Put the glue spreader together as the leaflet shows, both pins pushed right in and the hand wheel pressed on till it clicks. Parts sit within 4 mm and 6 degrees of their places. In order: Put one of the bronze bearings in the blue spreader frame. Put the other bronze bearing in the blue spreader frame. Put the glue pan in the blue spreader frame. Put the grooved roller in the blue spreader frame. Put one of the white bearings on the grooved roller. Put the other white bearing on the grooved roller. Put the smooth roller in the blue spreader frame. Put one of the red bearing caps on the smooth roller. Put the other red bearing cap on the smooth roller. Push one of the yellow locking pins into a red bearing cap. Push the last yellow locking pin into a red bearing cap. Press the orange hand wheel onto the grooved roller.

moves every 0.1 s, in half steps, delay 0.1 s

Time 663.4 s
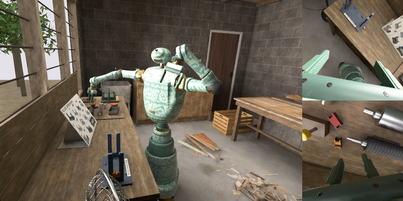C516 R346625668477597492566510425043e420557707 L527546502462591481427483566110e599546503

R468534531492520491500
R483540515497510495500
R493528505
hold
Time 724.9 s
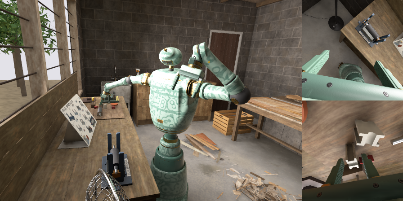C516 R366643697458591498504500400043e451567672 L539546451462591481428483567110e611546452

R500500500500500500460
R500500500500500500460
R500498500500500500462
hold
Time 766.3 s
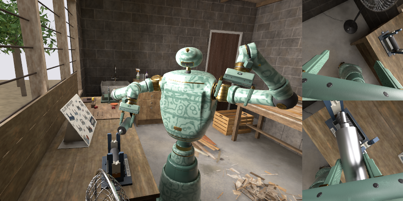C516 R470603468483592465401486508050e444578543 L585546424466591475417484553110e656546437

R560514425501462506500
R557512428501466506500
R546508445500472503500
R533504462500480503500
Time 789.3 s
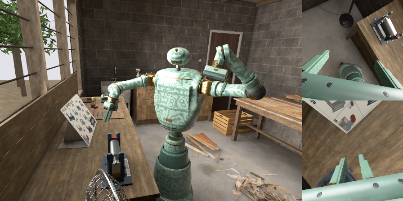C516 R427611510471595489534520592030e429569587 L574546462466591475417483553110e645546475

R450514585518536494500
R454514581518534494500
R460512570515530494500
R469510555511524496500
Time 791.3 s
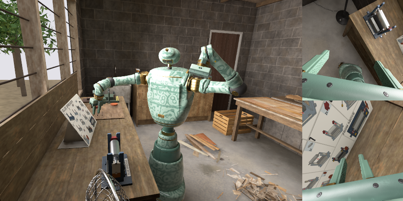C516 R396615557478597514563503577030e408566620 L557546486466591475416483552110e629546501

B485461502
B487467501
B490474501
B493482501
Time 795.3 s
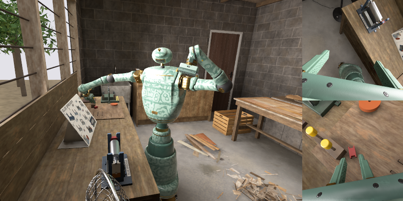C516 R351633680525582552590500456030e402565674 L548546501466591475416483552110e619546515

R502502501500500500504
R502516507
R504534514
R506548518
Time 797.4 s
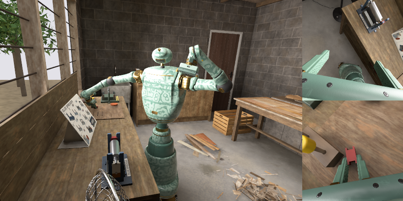C516 R353648686524582552590501456020e403571672 L548546501467591475416483552110e619546515

R505424491497496500500
R509416476494492501500
R514430447490482503500
R521454419486472504500
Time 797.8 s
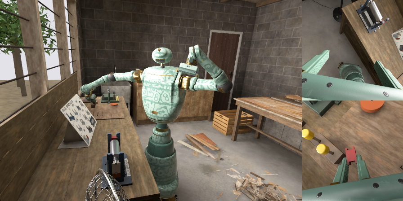C516 R355632680519584550593501462020e405560681 L548546501467591474416483552110e619545515

R525474405484468508500
R526482400484466508500
R527484399482466506500
R527484399482466506500
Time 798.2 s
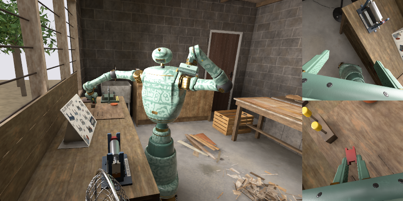C516 R360627660503590543599503486020e407556685 L548546501467591475416484552110e619546515

R527484399482466506500
R525484397482466506500
R527484396484466508500
R527484396484466508500
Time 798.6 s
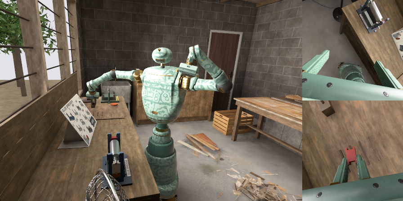C516 R366624639489594532599508509020e406556683 L548546501467591474416484552110e619546515

R529482393485464509500
R529480393488464508500
R530480391491464508500e479516453
R530480391492464507500
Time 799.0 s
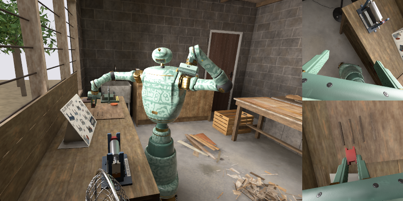C516 R373621617477595519593516533020e402560676 L548546501467591474416484552110e619546515

R530476391495464506500
R533480394498466506500
R533478394501466508500
R532478392502466507500
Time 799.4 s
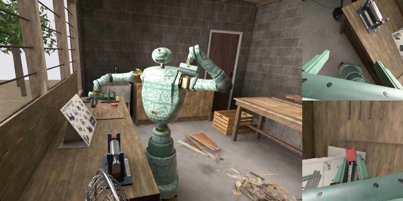C516 R379616595469594511581521555020e398564661 L548546501467591474416484552110e619546515

R533478391505466507500
R533478394508466506500
R533478394509466507500
R532478395511468509500
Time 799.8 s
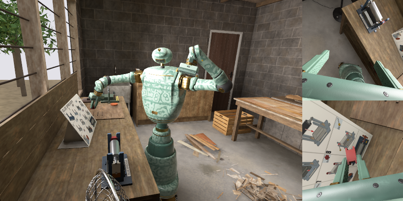C516 R386612573463593507564520574020e398567640 L548546501467591474416484552110e619546515

R534478397511468509500
R534476397514468508500
R533476398515468510500
R531476397517468511500
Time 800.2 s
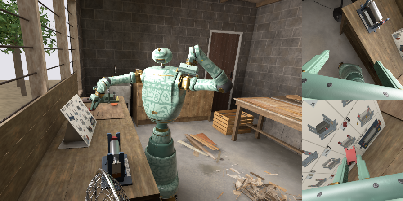C516 R393608551456589507544515588020e403566617 L548546501467591474416484552110e619546515

R531478397517468511500
R534476397515468510500
R533476398515470510500
R529478406514472508500
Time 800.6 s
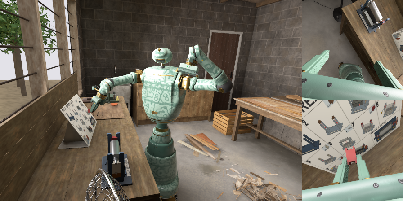C516 R400603530448585507523505597020e416564596 L548546501467591474416484552110e619546515

R523484426512476507500
R516488448508482506500
R507492475
R501496493
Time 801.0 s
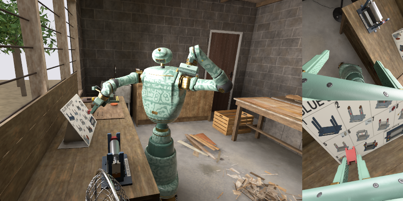C516 R404601518444583506510499599020e427563585 L548546501467591475416483552110e619546515

R497500500
R499500502500500500500
hold
B502501502
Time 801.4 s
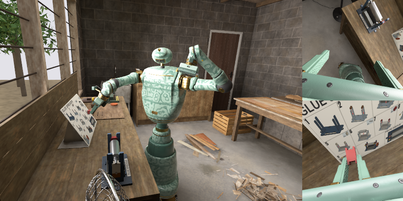C516 R404601518444583506510500600020e427563585 L548546501467591475416483552110e619546515

R499500502 B504504504
B508507508
B511510511
B514512515
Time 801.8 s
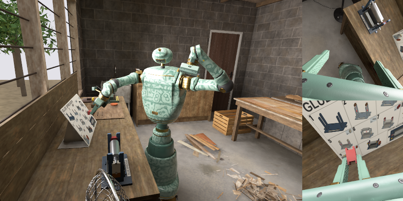C516 R406601513444583505508500600020e427563582 L550546499467591474415484550110e621546514

B516514518
B519516520
B522519522
B523521524
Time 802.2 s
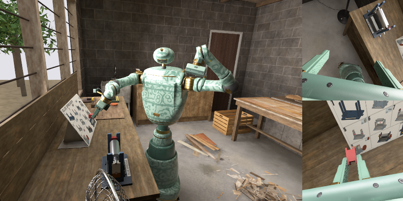C516 R414601495444583501502500600020e432563564 L560546489469591472412484545110e629546508

B525522526
B526523528
B526524529
B526524529
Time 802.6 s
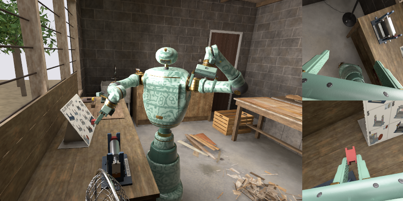C516 R425601474444583498495500600020e437563547 L571546479471591470409483539110e637546504

B527524528
B527523528
B526523527
B525522526
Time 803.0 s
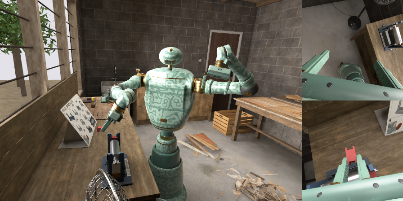C516 R441601451444583493487500599020e446563525 L585546467473591468406483531110e649546498

B523521524
B521519523
B518516520
B516514517
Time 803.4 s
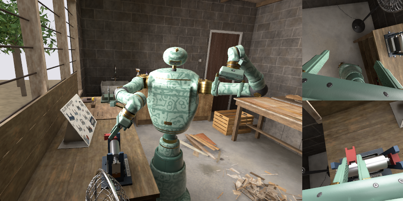C516 R456601431445583489480500598020e458563503 L599546458476591466404483524110e662546494

B514512514
B511509511
B508506508
B504504505
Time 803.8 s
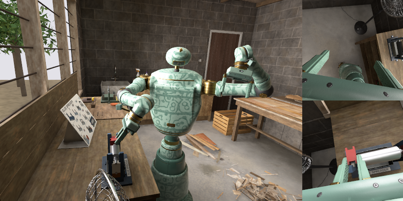C516 R463601423445583487477500597020e462563495 L605546454477591465404483521110e667546492

hold
hold
hold
hold
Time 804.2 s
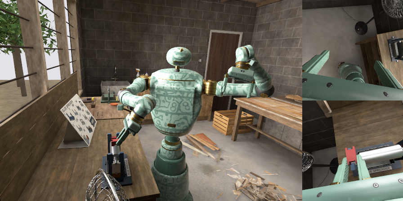C516 R464601422446583487476500597020e463563493 L606546455477591465404483520110e668546492

hold
hold
hold
R504500495
R507502491
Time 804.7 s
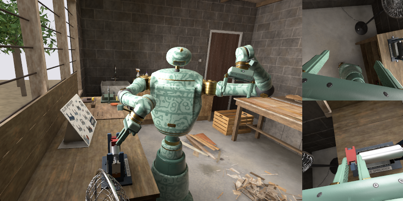C516 R464601422446583487476500597020e464563493 L606546454477591465404483520110e668546492

R509508492498498499500
R504516498497498500500
R499514502
hold
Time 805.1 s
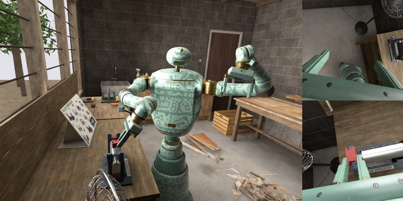C516 R466603421446583486475501597020e465564493 L606546454477591465404483520110e668546492

hold
R502498501
R502500501500500500507
R500510500
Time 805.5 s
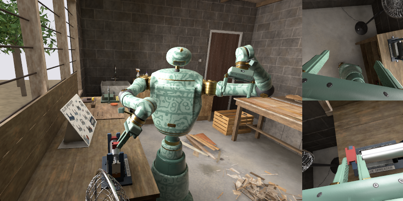C516 R466604420446583486475501597020e465564493 L606546454477591465404483520110e668546492

R497520498
R498526496
R498526496
R498522499
